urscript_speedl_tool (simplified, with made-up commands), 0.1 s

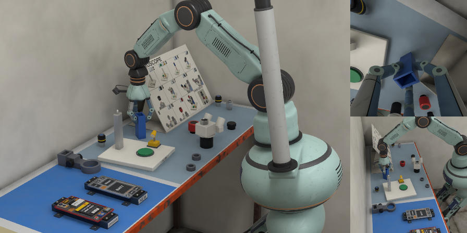R -154 843 2118, 0 100 0, 61 0 79, 29, tips 0 -21 147, 18 10 146, -22 14 147. Base. Camera 1683, 0 37 93, 100 1 0

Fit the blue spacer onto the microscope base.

speedl(in_tool([0.008, -0.006, -0.039, 0.00, 0.00, 0.00]), a=5)
rq_move(230)
set_thumb([0.000, 0.000, 0.000])
set_index([0.000, 0.000, 0.000])
set_middle([0.000, 0.000, 0.000])
set_base([0.000, 0.000, 0.00])
